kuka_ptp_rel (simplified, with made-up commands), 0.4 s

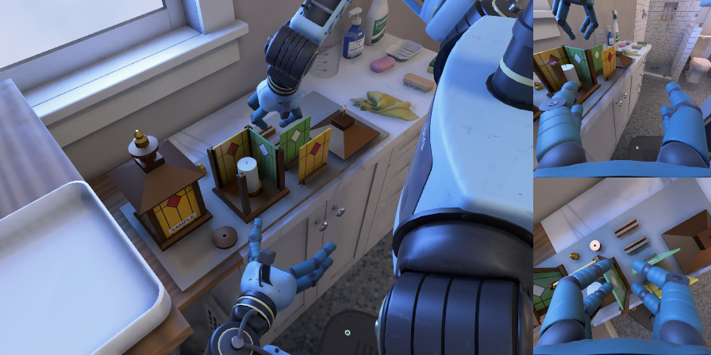R joints 113 47 -115 132 74 -89 -131, 416 -203 198, 33 -30 -90, -80 -59 -10, 26, tips 19 -21 131, 19 21 131, -19 21 131, -19 -21 131. L joints -26 4 5 131 -96 95 -166, 274 55 151, -1 -97 -24, -100 1 0, 112, tips 19 66 131, 19 -66 131, -19 -66 131, -19 66 131. Torso joints 791. Base. Camera 152 367 700, 30 -59 -74, -92 -40 -6

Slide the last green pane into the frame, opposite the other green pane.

R: PTP_REL {A1 -1.92, A2 5.65, A3 1.89, A4 -2.34, A5 6.18, A6 -0.36, A7 12.78}
R: GRIP(26.5)
